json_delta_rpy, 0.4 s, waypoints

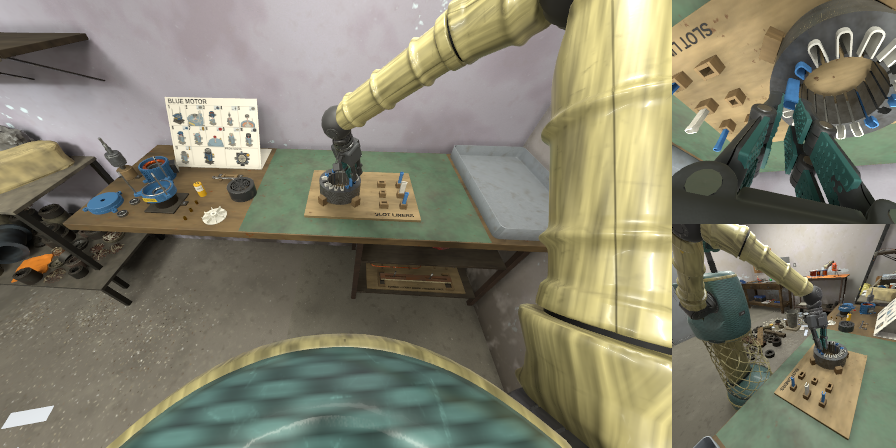R 818 -119 140, 28 -29 -91, 73 68 1, 13. Base. Camera 129 -6 618, 67 -5 -74, -7 -100 0

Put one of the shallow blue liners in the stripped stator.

{"arm": {"position": {"x": 0.0, "y": 0.0, "z": -24.0}, "rotation": {"roll": -0.2, "pitch": 0.0, "yaw": 0.5}, "grip": 0.09}, "base": {"forward": 0.1, "left": 0.0, "turn_left": 0.0}}
